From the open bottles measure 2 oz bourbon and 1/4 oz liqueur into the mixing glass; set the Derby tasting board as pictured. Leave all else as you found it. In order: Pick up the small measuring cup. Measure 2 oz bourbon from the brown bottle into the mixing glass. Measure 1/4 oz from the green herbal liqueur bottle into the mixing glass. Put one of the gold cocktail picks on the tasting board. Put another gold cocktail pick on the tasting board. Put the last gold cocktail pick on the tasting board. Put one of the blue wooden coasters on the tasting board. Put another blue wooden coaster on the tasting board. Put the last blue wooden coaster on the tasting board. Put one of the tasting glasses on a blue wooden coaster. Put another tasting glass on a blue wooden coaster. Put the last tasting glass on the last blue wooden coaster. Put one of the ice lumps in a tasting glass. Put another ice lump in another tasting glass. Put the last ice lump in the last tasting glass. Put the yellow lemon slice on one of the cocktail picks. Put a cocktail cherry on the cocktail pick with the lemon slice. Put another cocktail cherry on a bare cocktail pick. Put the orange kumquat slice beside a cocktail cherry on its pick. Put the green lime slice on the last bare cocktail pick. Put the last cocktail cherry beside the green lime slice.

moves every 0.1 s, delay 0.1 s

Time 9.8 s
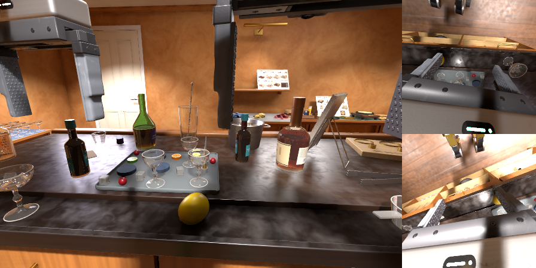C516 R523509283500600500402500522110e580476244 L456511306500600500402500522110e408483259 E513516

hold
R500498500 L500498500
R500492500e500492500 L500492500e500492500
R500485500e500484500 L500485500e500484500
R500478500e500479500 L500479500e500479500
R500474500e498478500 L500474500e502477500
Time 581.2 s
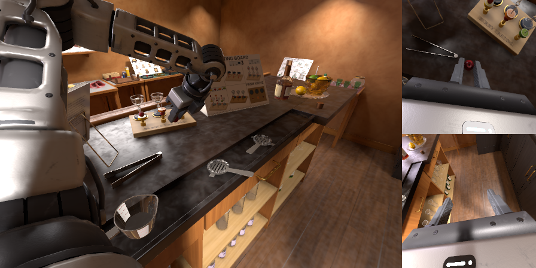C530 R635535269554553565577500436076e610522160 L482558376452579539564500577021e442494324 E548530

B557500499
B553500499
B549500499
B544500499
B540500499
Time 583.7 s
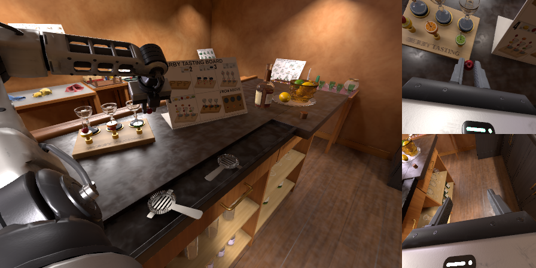C530 R635535269554553565577500436076e612522163 L456559394472579555589500545021e419507317 E548530

L463501524500517500500
L472505518501513500500
L483509511501508501500
L493507505500503501500
hold
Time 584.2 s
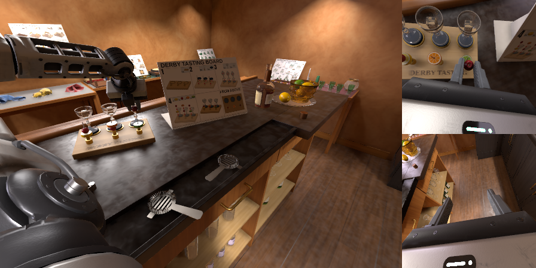C530 R635535269554553565577500436076e612522163 L441561403485579560597500524021e412507309 E548530

hold
L500500500
L500500501
L498502507
L496504513
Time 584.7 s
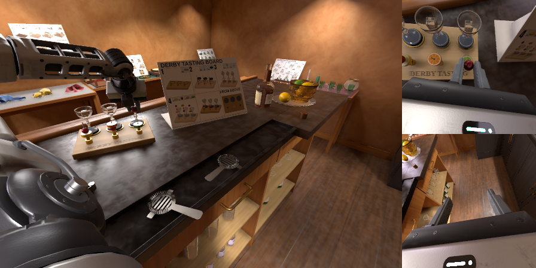C530 R635535269554553565577500436076e612522163 L441562404485579560597500524021e412507310 E548530

L496506514
L497507510
L499507505
L500506501
L500505500
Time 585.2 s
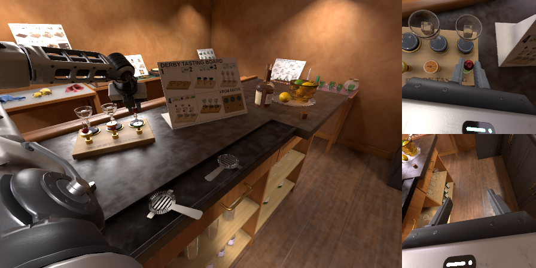C530 R635535269554553565577500436076e612522163 L440565409485579560597500524021e413511314 E548530

L500505500
hold
hold
hold
L500506500
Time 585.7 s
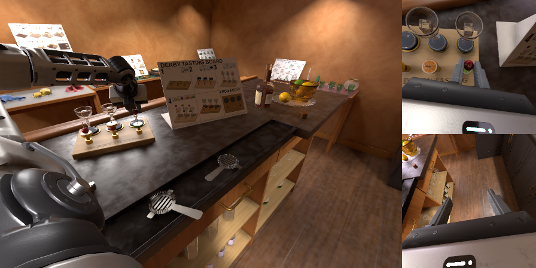C530 R635535269554553565577500436076e612522163 L440567409485579560597500524021e414511314 E548530

L500511500
L500515500
L500514499
L501513499
L500511500
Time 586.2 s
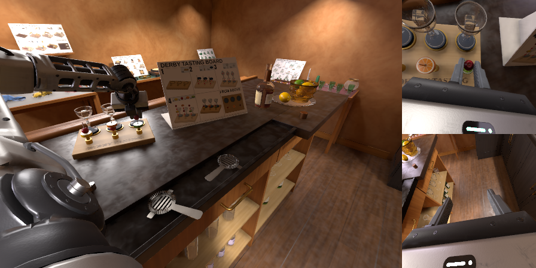C530 R635535269554553565577500436076e612522163 L440573409485579560597500524021e414512315 E548530

L500510500
L500507500
L500504500
L500502500500500500510
hold
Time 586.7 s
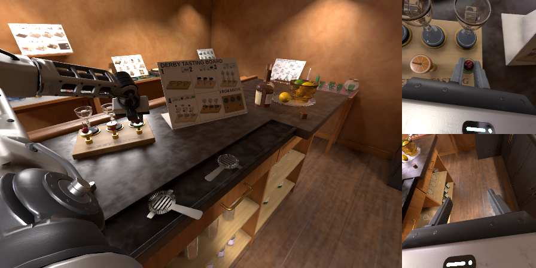C530 R635535269554553565577500436076e612522163 L440576409485579560597500524021e414513315 E548530

L500500500
hold
L500498500
L500492500
L500483500
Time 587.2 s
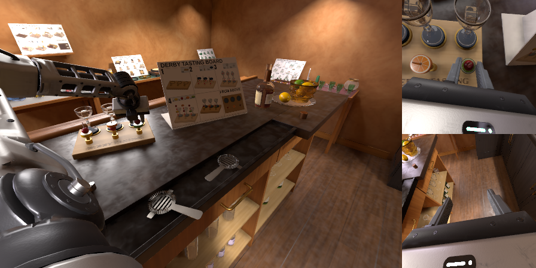C530 R635535269554553565577500436076e612522163 L440576409485579560597500524031e414513316 E548530

L500471500
L500462498
L502458490
L505459481500500500540
L506460475500500500540
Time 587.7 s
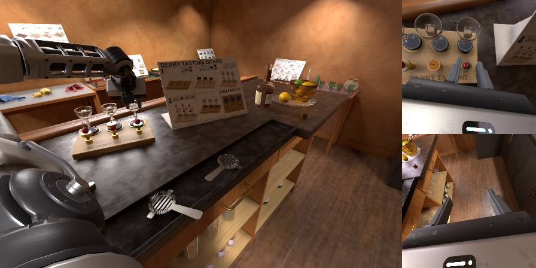C530 R635535269554553565577500436076e612522163 L440559406485579560597500524033e413509312 E548530

L506463473500500500532
L505470477
L504478483
L502488491
hold
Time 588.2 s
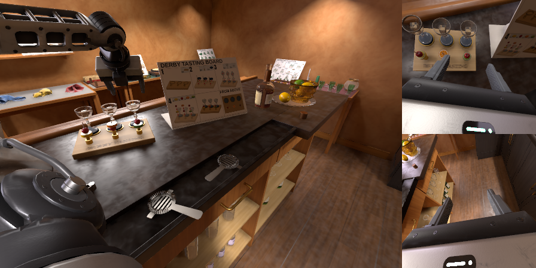C530 R635535269554553565577500436076e612522163 L443542394485578560597500524080e411500302 E548530

hold
L500501501
hold
hold
hold
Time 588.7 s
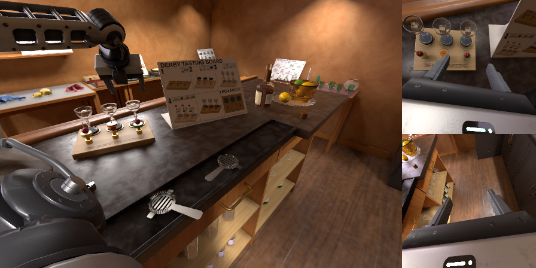C530 R635535269554553565577500436076e612522163 L443542394485579560597500524080e411500302 E548530

hold
hold
hold
hold
hold
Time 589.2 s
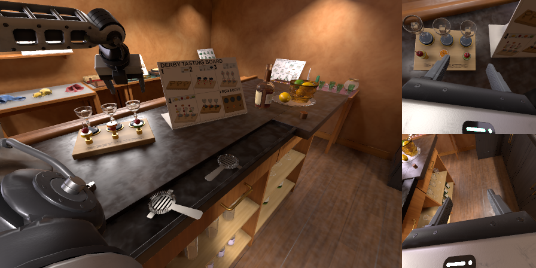C530 R635535269554553565577500436076e612522163 L443542394485579560597500524080e411500302 E548530

hold
hold
hold
hold
hold
